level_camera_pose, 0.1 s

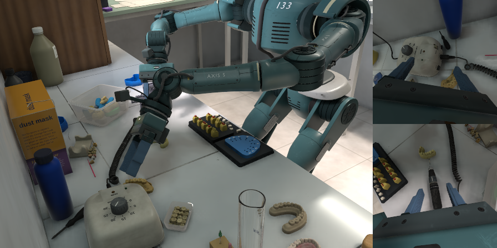R -119 458 959, -1 77 -64, -100 -1 1, 57. L -150 432 581, -44 66 -61, -34 50 80, 98. Base. Camera 515, -3 49 87, 100 6 0
R470615490499577436400499501057 L462608395456566439466550580098 B500500500

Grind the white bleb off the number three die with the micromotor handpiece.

R472618487499577436400500501038 L462608395456566439466550579098
